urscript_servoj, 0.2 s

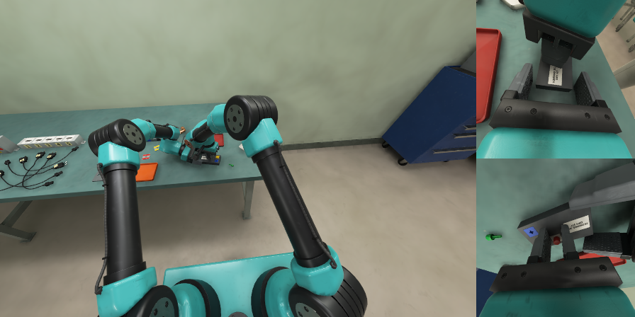R joints -29 61 86 -28 44 -104, 660 77 34, 3 -1 -100, 43 90 0, 22. L joints 6 62 71 46 76 51, 668 129 26, -21 -90 -37, -97 23 1, 73. Camera 48 -9 698, 65 -7 -75, -11 -99 0
servoj([-0.5011, 1.0718, 1.5094, -0.4847, 0.7763, -1.8135]) # right
rq_move(196) # right
servoj([0.1054, 1.0824, 1.2353, 0.7980, 1.3333, 0.8858]) # left
rq_move(56) # left

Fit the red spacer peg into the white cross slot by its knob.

servoj([-0.5011, 1.0698, 1.5104, -0.4843, 0.7773, -1.8142]) # right
servoj([0.1042, 1.0743, 1.2377, 0.7976, 1.3367, 0.8908]) # left
